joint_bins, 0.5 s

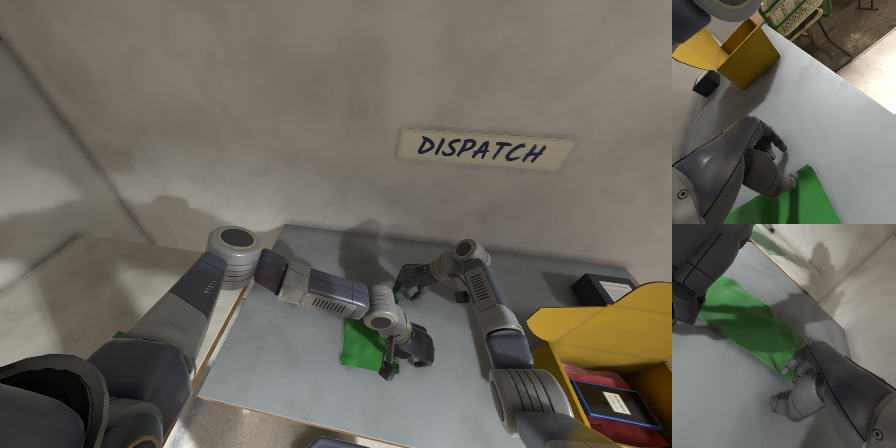R joints 17 44 -27 48 59 -87 -89, 550 -126 19, 0 6 -100, -1 100 6, 20, tips 15 22 125, 15 72 126, 6 43 74, -10 40 66, -22 39 59. L joints 5 70 -111 81 78 -35 -10, 363 -126 19, 0 7 -100, 0 100 7, 21, tips 15 -22 124, 15 -72 125, 6 -44 74, -10 -40 66, -22 -39 59. Torso joints 620. Base. Head 10 42. Camera 117 14 688, 73 13 -67, 17 -98 0

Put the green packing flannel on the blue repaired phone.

135 131 119 149 127 118 151 54 128 128 128 128 128 128 128 128 128 128 128 128 128 128 128 136 137 131 144 124 130 145 55 128 128 128 128 128 128 128 128 128 128 128 128 128 128 128 127 128 128 128 128 128
